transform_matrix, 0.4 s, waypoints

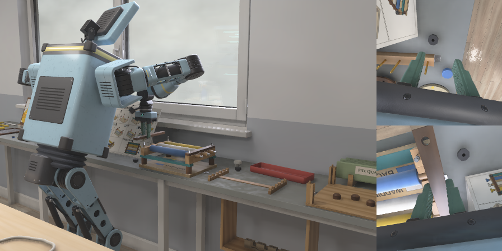R 323 -125 915, 0 0 -100, 1 100 0, 23. L 320 358 931, 0 1 -100, -98 18 0, 46. Base. Camera -1107 -1423 1274, 80 58 -16, 59 -81 1
right matrix: -1.000 0.006 0.000 0.323 0.006 1.000 0.002 -0.125 0.000 0.002 -1.000 0.915; gripper: 0.023
left matrix: -0.181 -0.983 0.004 0.320 -0.983 0.181 0.006 0.358 -0.007 -0.003 -1.000 0.931; gripper: 0.046
base: 0.000 0.000 0.000

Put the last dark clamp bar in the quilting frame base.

right matrix: -1.000 0.006 0.000 0.327 0.006 1.000 0.002 -0.131 0.000 0.002 -1.000 0.913; gripper: 0.000
left matrix: -0.180 -0.984 0.004 0.320 -0.984 0.180 0.005 0.358 -0.005 -0.003 -1.000 0.931
